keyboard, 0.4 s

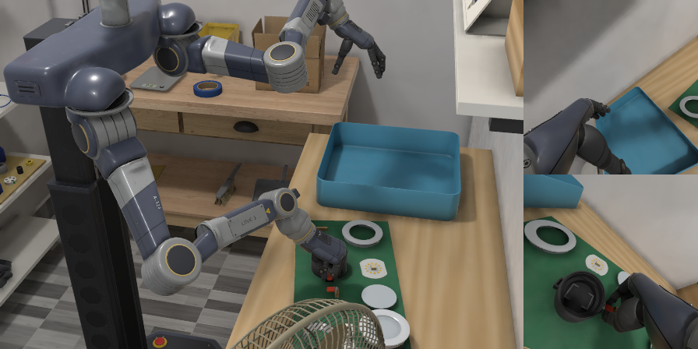R 135 979 1132, 3 100 -1, 99 -3 -11, 1, tips 15 36 125, 16 59 126, 7 44 63, -10 42 57, -22 41 52. L 241 658 1580, 0 100 0, -97 0 23, 96, tips 15 12 123, 21 -106 124, 4 -106 125, -13 -107 122, -28 -104 102. Base. Camera 1839, -1 52 85, 100 2 0

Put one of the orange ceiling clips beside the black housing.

R> f3 z3 thumb -1 -11 3 index -1 10 3 ring 0 -1 0 little -1 0 0
